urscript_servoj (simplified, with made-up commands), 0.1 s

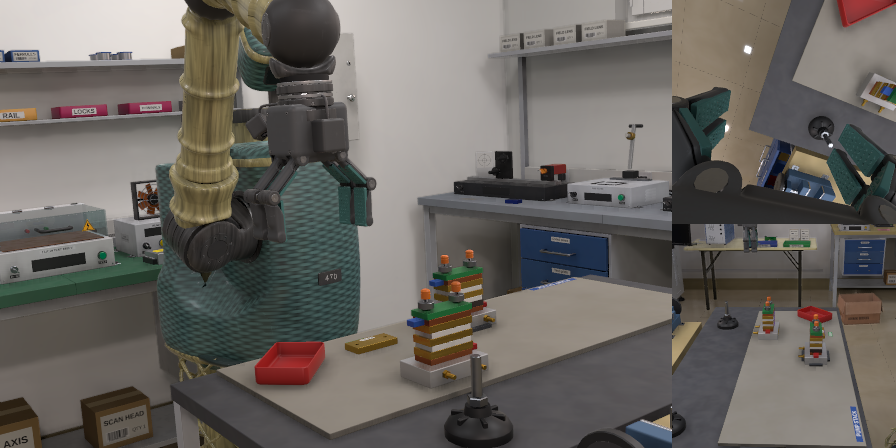R joints 155 6 -18 83 2 -71 -20, 761 -443 269, 0 0 -100, 0 100 0, 112. Torso joints 407. Camera 1482 -972 410, -78 61 -15, 62 78 -6
servoj([2.6994, 0.1071, -0.3123, 1.4565, 0.0419, -1.2327, -0.3408])
rq_move(0)
set_torso([0.407])

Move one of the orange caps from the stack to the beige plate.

servoj([2.6985, 0.1080, -0.3124, 1.4558, 0.0418, -1.2327, -0.3412])
rq_move(91)
